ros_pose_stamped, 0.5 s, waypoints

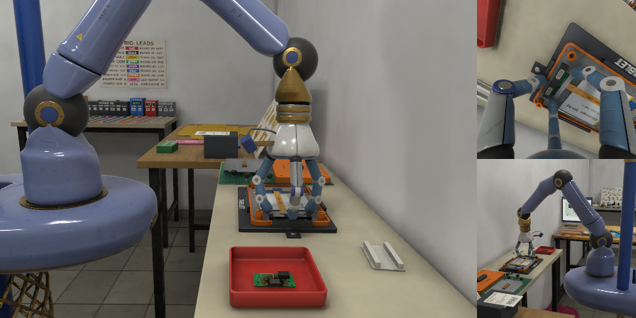R 497 -99 832, 0 -10 -99, 1 99 -10, 53, tips 0 -27 144, 37 13 146, -36 13 145. Base. Camera 398 -673 1047, 1 98 -22, 100 -1 1
pose: {position: {x: 0.4973, y: -0.0993, z: 0.8323}, orientation: {x: -0.003, y: -0.999, z: 0.051, w: 0.002}}
gripper: {position: 0.0534}
thumb: {thumb_x: 0.0000, thumb_y: -0.0268, thumb_z: 0.1436}
index: {index_x: 0.0369, index_y: 0.0129, index_z: 0.1455}
middle: {middle_x: -0.0359, middle_y: 0.0126, middle_z: 0.1454}
base: {forward: 0.0000, left: 0.0000, turn_left: 0.000}

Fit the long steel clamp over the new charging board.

pose: {position: {x: 0.4968, y: -0.1007, z: 0.8343}, orientation: {x: -0.003, y: -0.998, z: 0.055, w: 0.004}}
gripper: {position: 0.0541}
thumb: {thumb_x: 0.0000, thumb_y: -0.0408, thumb_z: 0.1466}
index: {index_x: 0.0344, index_y: 0.0188, index_z: 0.1461}
middle: {middle_x: -0.0342, middle_y: 0.0194, middle_z: 0.1459}
base: {forward: 0.0000, left: 0.0001, turn_left: 0.000}
